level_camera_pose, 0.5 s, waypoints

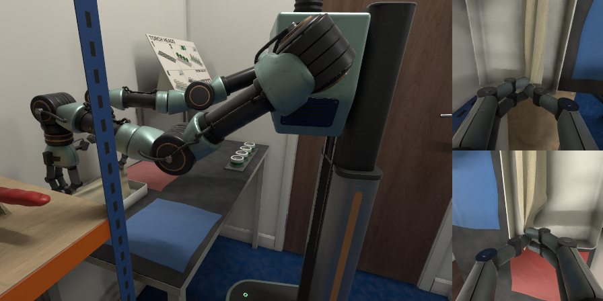R -356 349 769, 20 98 -10, -93 22 31, 0, tips 0 -5 142, 12 5 144, -12 7 145. L -423 348 583, -10 99 3, 94 10 -33, 0, tips 0 4 142, 12 -6 145, -12 -5 144. Base. Camera 1216, 1 34 94, 100 -3 0
R411587442520598490407522531000t500500500i500500500m500500500 L394587396490599503594510467000t500500500i500500500m500500500 B500500500

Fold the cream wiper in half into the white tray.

R405594444508599494405509531000t500520487i500484492m500483492 L388594398487599504594513467000t500480487i500518491m500516492
